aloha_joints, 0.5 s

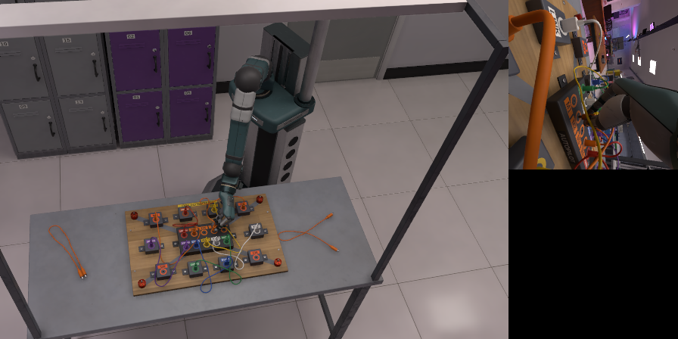R joints -38 51 112 -41 -46, 544 363 67, 62 -6 -78, 28 95 15, 0, tips 12 37 125, 16 58 127, 7 45 63. Torso joints 744. Base. Camera 1314 1243 1846, -46 -44 -77, -76 64 10
[-0.666, 0.893, 1.958, -0.718, -0.801, 0.00, 0.012, 0.037, 0.125, 0.016, 0.058, 0.127, 0.007, 0.045, 0.063, 0.744, 0.000, 0.000, 0.000]

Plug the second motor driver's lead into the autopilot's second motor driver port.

[-0.667, 0.900, 1.958, -0.725, -0.800, 0.00, 0.016, 0.048, 0.122, 0.018, 0.047, 0.124, 0.007, 0.045, 0.065, 0.744, 0.000, 0.000, 0.000]
